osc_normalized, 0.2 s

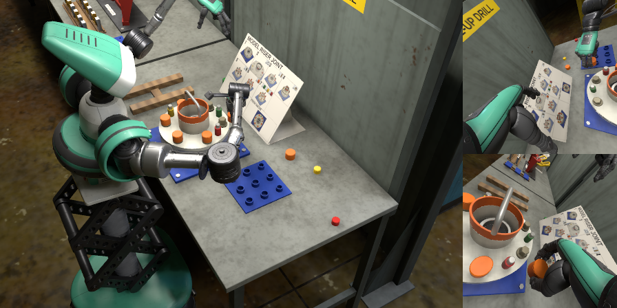R 494 -53 1016, 1 -1 -100, 41 91 -1, 32, tips 16 23 124, 24 69 125, 6 71 125, -10 43 56, -22 42 51. L 577 250 1209, -1 1 -100, -65 76 1, 96, tips 15 12 123, 23 -106 124, 7 -106 125, -10 -40 66, -22 -39 60. Base. Camera -206 -1309 2220, 35 63 -70, 87 -49 -1

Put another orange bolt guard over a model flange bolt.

[-0.020, 0.312, 0.095, -0.001, -0.012, 0.035, 0.64, 0.000, 0.000, 0.000, 0.000, 0.000, 0.000, 0.000, 0.000, 0.000, 0.000, 0.000, 0.000, 0.000, 0.000, 0.000, 0.000, 0.000, 0.000, 0.000, 0.000, 0.000, -1.00, 0.000, 0.000, 0.000, 0.000, 0.000, 0.000, 0.000, 0.000, 0.000, 0.000, 0.000, 0.000, 0.000, 0.000, 0.000, 0.000, 0.000, 0.000]
